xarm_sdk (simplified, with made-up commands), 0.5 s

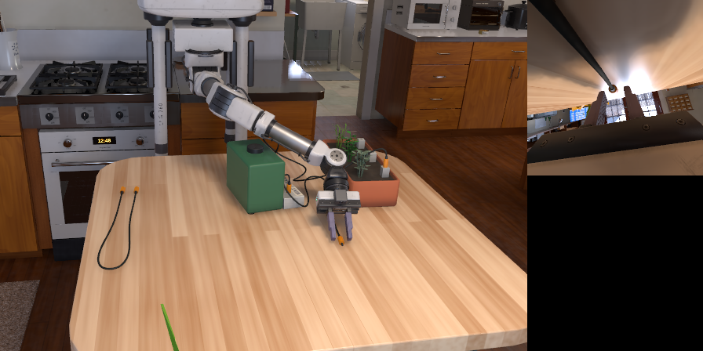R 986 284 20, 81 -11 -58, 13 99 -1, 31. Base. Camera 2189 -178 737, -90 19 -40, 19 98 4
arm.set_servo_cartesian([985.6, 284.4, 19.8, -179.2, 54.5, 173.5])
arm.set_gripper_position(242)
base.move(0.0, 0.0, 0.0)

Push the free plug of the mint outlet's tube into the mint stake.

arm.set_servo_cartesian([985.6, 284.3, 13.2, -178.4, 54.6, 174.1])
arm.set_gripper_position(2)
